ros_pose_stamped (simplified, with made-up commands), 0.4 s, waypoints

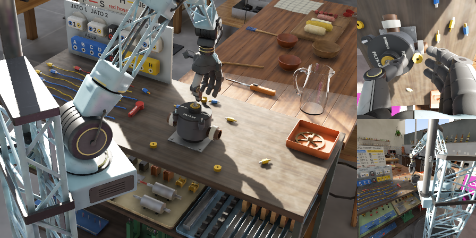R 642 254 990, 0 -1 -100, 92 39 0, 39, tips 0 -32 176, 30 30 178, 0 30 178, -30 30 178. Base. Camera -321 -1158 2010, 43 71 -56, 87 -50 4
pose: {position: {x: 0.6417, y: 0.2536, z: 0.9896}, orientation: {x: 0.554, y: 0.832, z: -0.002, w: 0.003}}
gripper: {position: 0.0393}
thumb: {thumb_x: 0.0000, thumb_y: -0.0322, thumb_z: 0.1761}
index: {index_x: 0.0303, index_y: 0.0300, index_z: 0.1781}
middle: {middle_x: 0.0000, middle_y: 0.0304, middle_z: 0.1782}
ring: {ring_x: -0.0303, ring_y: 0.0305, ring_z: 0.1780}
base: {forward: 0.0000, left: 0.0000, turn_left: 0.000}

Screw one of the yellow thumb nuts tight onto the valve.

pose: {position: {x: 0.6430, y: 0.2515, z: 0.9899}, orientation: {x: 0.189, y: 0.982, z: -0.002, w: 0.001}}
gripper: {position: 0.0395}
thumb: {thumb_x: 0.0000, thumb_y: -0.0326, thumb_z: 0.1760}
index: {index_x: 0.0303, index_y: 0.0293, index_z: 0.1777}
middle: {middle_x: 0.0000, middle_y: 0.0308, middle_z: 0.1783}
ring: {ring_x: -0.0303, ring_y: 0.0305, ring_z: 0.1784}
base: {forward: 0.0000, left: 0.0001, turn_left: 0.000}
